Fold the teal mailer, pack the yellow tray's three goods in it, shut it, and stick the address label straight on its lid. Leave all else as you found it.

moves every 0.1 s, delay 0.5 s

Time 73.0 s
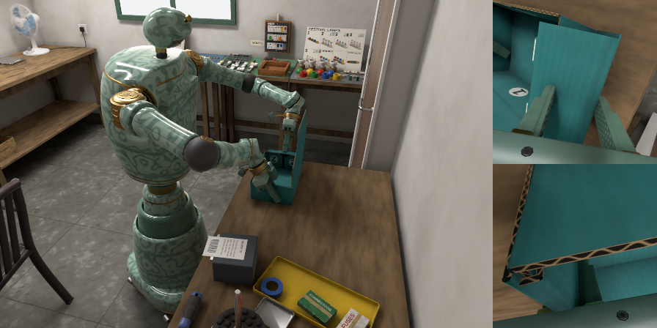C532 R528692497550585487526499596009e470616445 L539682560484578439520563575047e500638648

L496493481506500499500
L496496483509500497500
L496498485512500497500
L497501489516500496500
L498504493518500495500
L499506497520500495500
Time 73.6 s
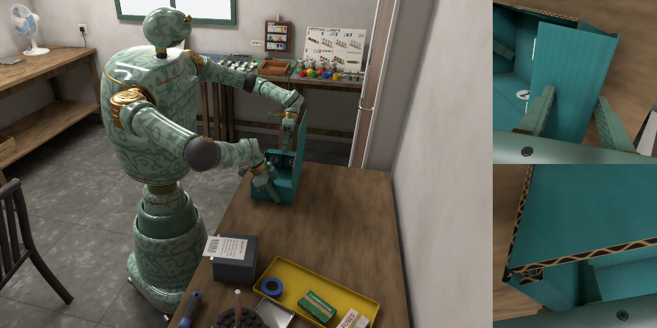C532 R528692497550585487527499596009e470616445 L538679555485580442520560578047e503636644

L500507500522500494500
L501508501523500489500e509487470
L503509502521499484500
L506512503511499481500
L510516504501499480500
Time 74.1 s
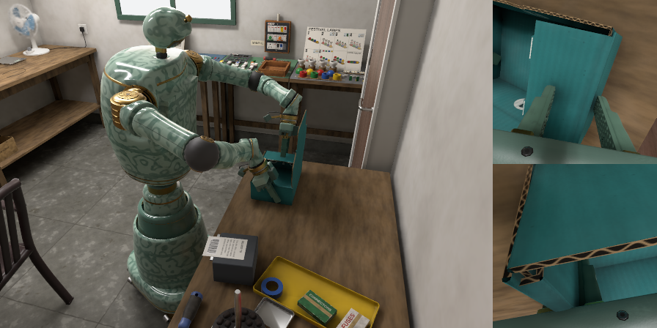C532 R528692497550585487527499596009e470616445 L536679548491592463524538589047e510630633

L511518506495500479500
L511516505494500479500
L510515504494500479500
L509514503495500481500
L506509502497501488500
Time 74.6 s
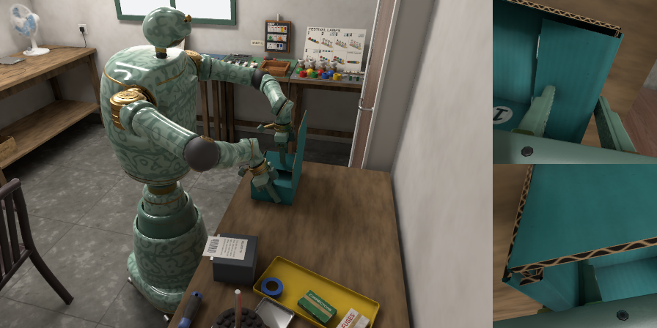C532 R528692497550585487527499596009e470616446 L537683548513599496526500597047e514624620

hold
L501501501500500499500
hold
hold
L501502500500500499460
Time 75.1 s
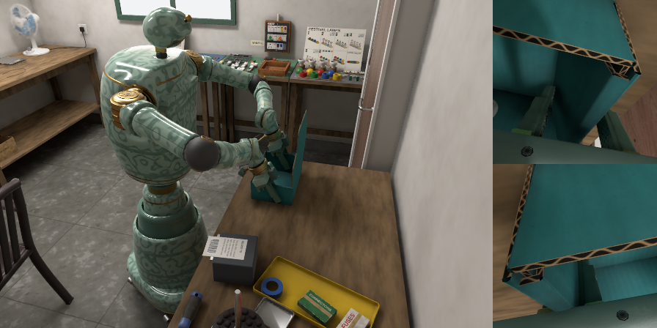C532 R528692497550585487527499596009e470616446 L542691550548587488525500597047e510633628

L500503500499500498460
L502503503500499498468
hold
hold
hold
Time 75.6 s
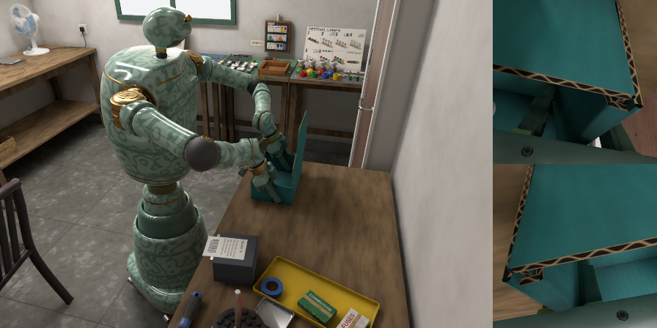C532 R528692497550585487527499596009e470616446 L543691550551585486526500597045e509635629

hold
hold
hold
L499507499500499501508
L499509500
